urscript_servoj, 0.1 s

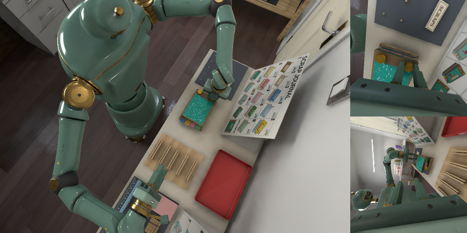R joints 71 68 -43 81 -62 107 136, 523 -316 223, -3 98 -21, 39 -19 -90, 30. L joints 121 24 -110 93 -103 90 -47, 550 99 74, 0 0 -100, 100 9 0, 23. Torso joints 187. Base. Camera 577 -314 920, -16 27 -95, 87 50 0
servoj([1.2468, 1.1801, -0.7585, 1.4067, -1.0765, 1.8609, 2.3753]) # right
rq_move(186) # right
servoj([2.1198, 0.4105, -1.9274, 1.6202, -1.7901, 1.5792, -0.8180]) # left
rq_move(201) # left
set_torso([0.187])
set_base([0.000, 0.000, 0.0000])

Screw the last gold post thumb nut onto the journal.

servoj([1.2474, 1.1793, -0.7588, 1.4055, -1.0773, 1.8615, 2.3750]) # right
servoj([2.1354, 0.4002, -1.9526, 1.6129, -1.7626, 1.5602, -1.3079]) # left
rq_move(220) # left
set_base([0.000, 0.000, 0.0001])
